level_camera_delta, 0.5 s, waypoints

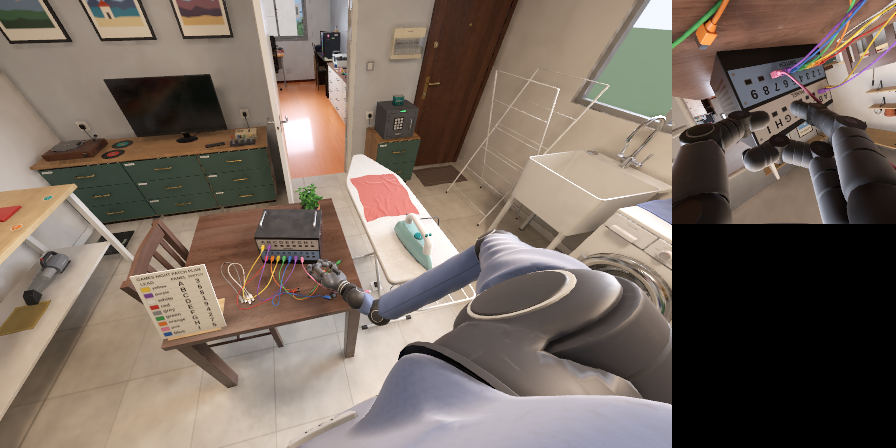R -97 852 639, -65 17 74, -73 -39 -56, 3, tips 0 -30 169, 15 17 178, -15 -25 119. Base. Camera 1737, 0 69 72, 100 0 0

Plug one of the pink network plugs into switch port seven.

R493500481430526566501t500499500i500502500m500500500 B500500500
